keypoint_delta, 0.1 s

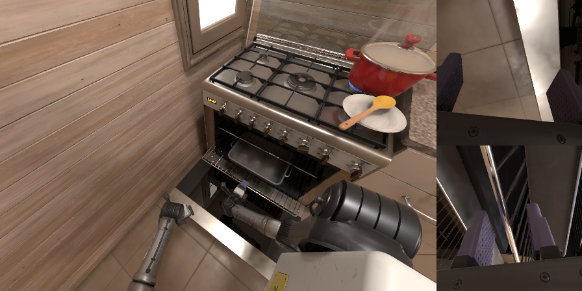R 156 898 340, 55 27 79, 15 -96 22, 38. L -181 835 151, 2 100 7, 88 -5 48, 94. Base. Head -54 55. Camera 1025, 0 82 58, 100 0 0

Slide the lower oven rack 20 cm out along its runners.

R501500500499504498501496501 L501500500 B500500500
